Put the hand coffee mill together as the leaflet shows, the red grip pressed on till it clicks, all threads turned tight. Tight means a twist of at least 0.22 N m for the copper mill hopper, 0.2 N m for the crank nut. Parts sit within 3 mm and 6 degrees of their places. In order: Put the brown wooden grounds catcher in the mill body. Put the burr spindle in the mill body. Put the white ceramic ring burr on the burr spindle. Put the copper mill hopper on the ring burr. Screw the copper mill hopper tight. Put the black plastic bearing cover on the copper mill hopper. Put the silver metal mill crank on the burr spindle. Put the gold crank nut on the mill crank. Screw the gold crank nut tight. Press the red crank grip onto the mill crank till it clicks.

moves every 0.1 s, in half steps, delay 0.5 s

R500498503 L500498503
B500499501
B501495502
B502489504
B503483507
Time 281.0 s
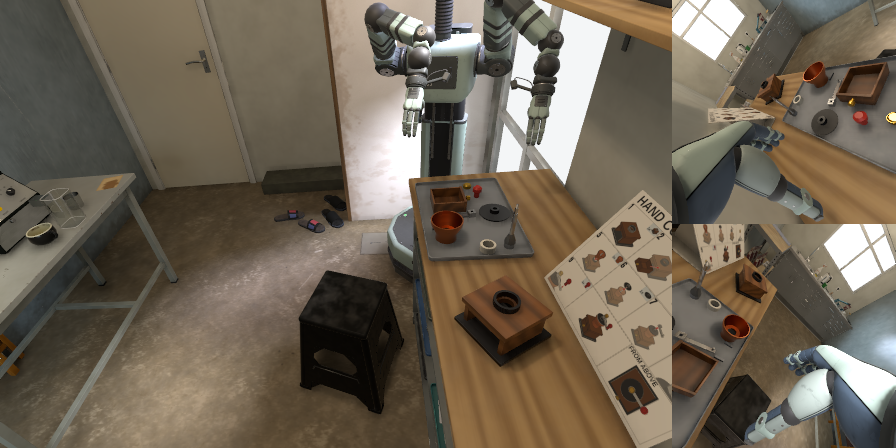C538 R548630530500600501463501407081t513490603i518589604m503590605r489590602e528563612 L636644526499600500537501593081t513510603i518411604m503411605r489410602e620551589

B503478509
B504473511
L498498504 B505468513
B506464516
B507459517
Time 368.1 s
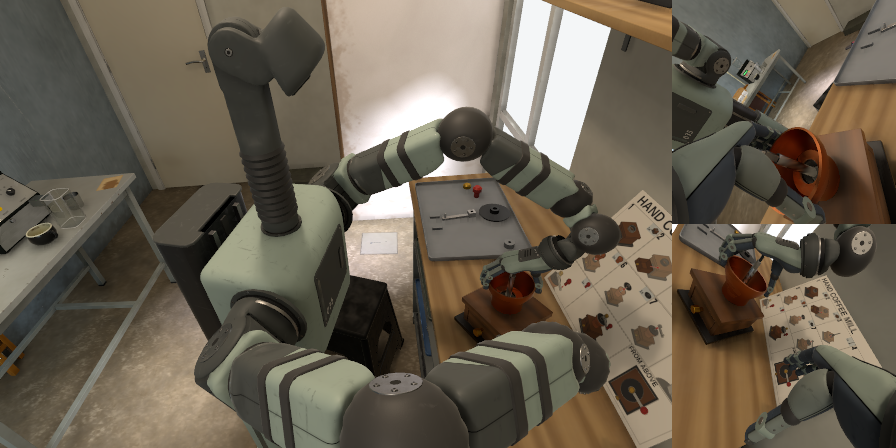C538 R574655331500600500577500564081t513490603i518589604m503590605r489590602e502575279 L574658387495600503593506464081t513514601i518407603m503410605r490415603e545577401

L498498501500398500500t498499501i500501500r500497498e492484599
L497498500502396499500t500498502i500503502
L497498500502396499500t500498501r500499499
L497498500499396498500
L499498498499394498500
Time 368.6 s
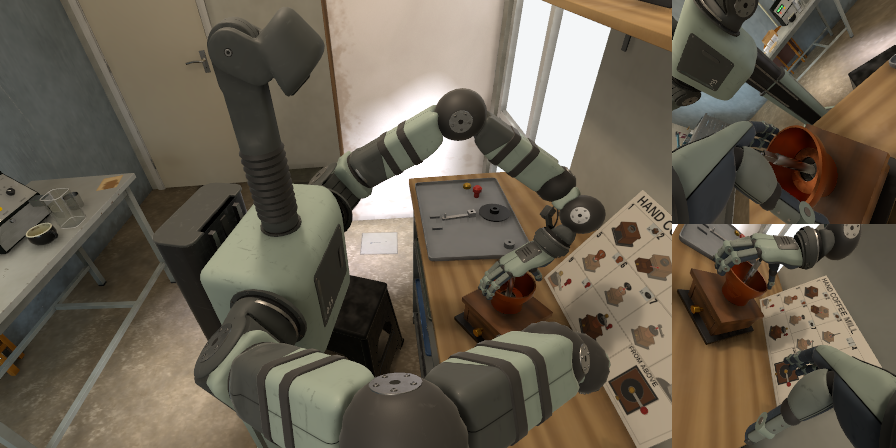C538 R574655331500600500577500564081t513490603i518589604m503590605r489590602e502575279 L574659387500600500595500532081t513523596i518398596m503401600r489402598e546573420

L499498498502394499500
L500498500502394499500
L500498500502394499500e469478521
L500498500500396500500
L500498500502396499500
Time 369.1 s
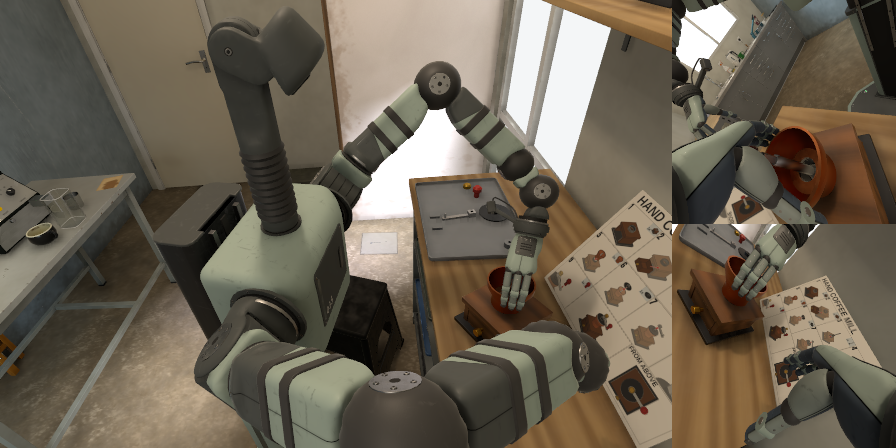C538 R574655331500600500577500564081t513490603i518589604m503590605r489590602e502575279 L574659387500600500526500597081t513520598i518401598m503400600r489401597e539566442

L500498500502396499500e488466431
L499498498500400497500e501482432
L499498498500404497500e508492418
L500498500500406500500
L501498502500404500500
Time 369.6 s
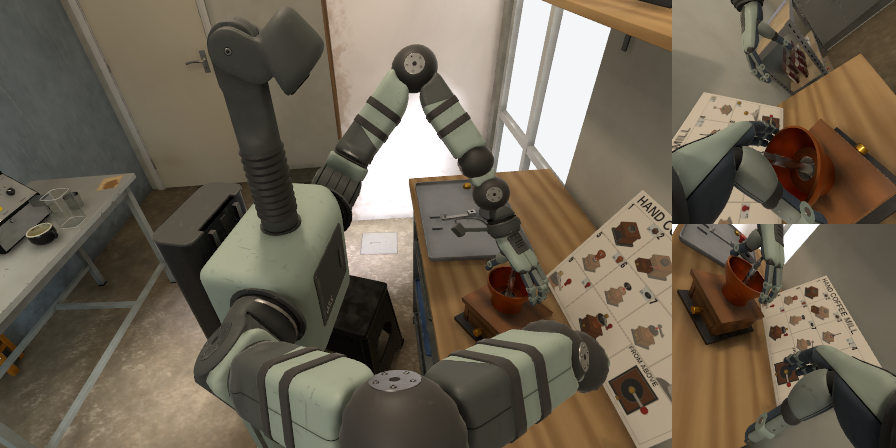C538 R574655331500600500577500564081t513490603i518589604m503590605r489590602e502575279 L574659388499600501434499575081t513520598i518401598m503400600r489400596e530558444

L498498501502400499500
L497498500500396497500
L498500501500394497500e507530414
L498500504502396499500
L498500504500404500500
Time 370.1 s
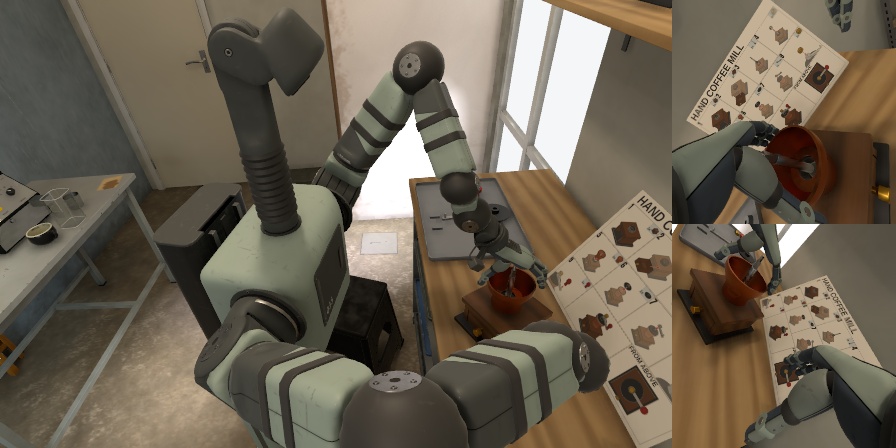C538 R574655331500600500577500564081t513490603i518589604m503590605r489590602e502576279 L575659388499600500400499505081t513520598i518401598m503400600r489400596e529554425

L497500502500418500500
L497498502500436500500
L496498501500456500500
L496500501500478500500
L497500502
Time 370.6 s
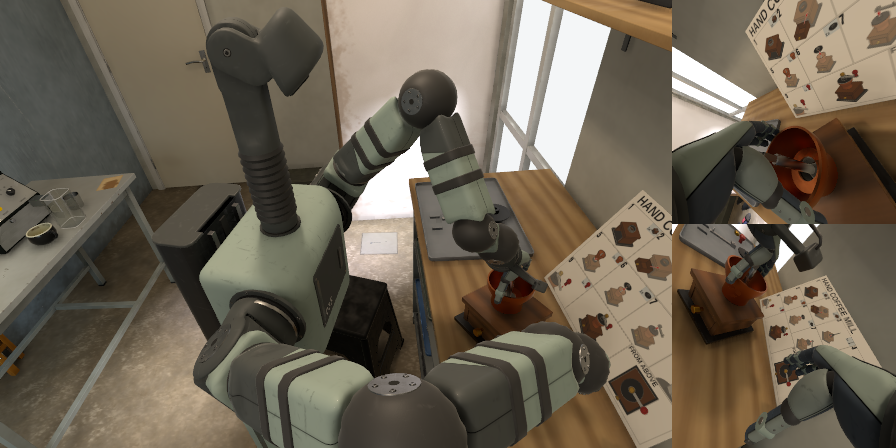C538 R574655330500600500577500564081t513490603i518589604m503590605r489590602e502576279 L575659388500600500445500416081t513520598i518401598m503400600r489400596e530561396

hold
hold
Lt500499501i500501501m500502502r500502501
Lt500495502i500504503m500506503r500505503
Lt500492504i500508505m500509505r500509505
